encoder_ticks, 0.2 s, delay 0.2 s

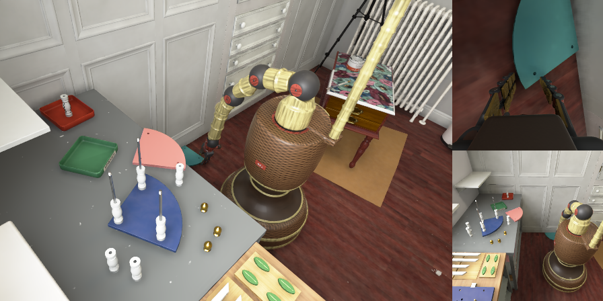R joints 91 108 26 38 32 -15 -101, -13 -543 38, -14 -35 -93, -35 -86 37, 60. Torso joints 23. Base. Camera 1135 440 1628, -59 -41 -70, -67 73 14
3080,3278,2339,2481,2409,1881,899,60,23,0,0,2048

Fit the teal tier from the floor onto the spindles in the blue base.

3071,3315,2286,2482,2470,1892,857,60,23,0,0,2048
